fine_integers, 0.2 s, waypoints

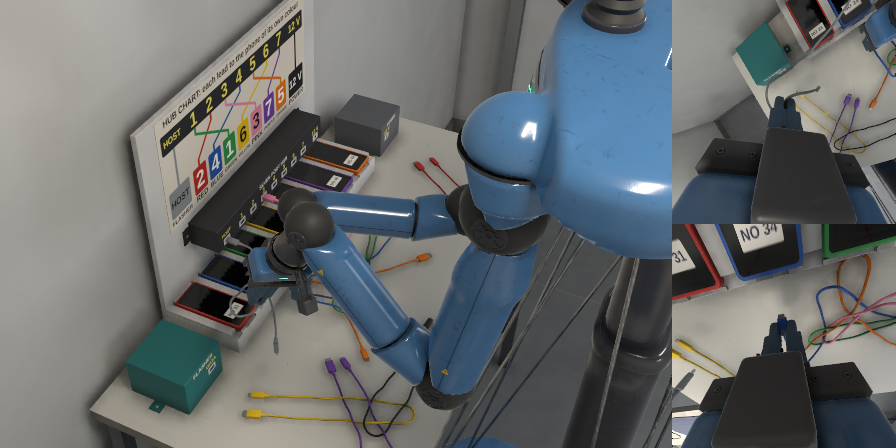R 502 -12 847, -1 0 -100, -4 -100 0, 11. L 468 203 1054, 47 -1 -88, -63 -71 -32, 3. Base. Camera -89 1055 2106, 33 -68 -66, -90 -44 1
50173,-1156,84707,31404,-599,-119,1127,46833,20269,105419,-26747,11066,-6703,344,0,0,0

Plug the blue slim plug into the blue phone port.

52608,-1217,83863,31438,57,-6,25,46811,20245,105435,-26749,11067,-6704,503,3,-4,0
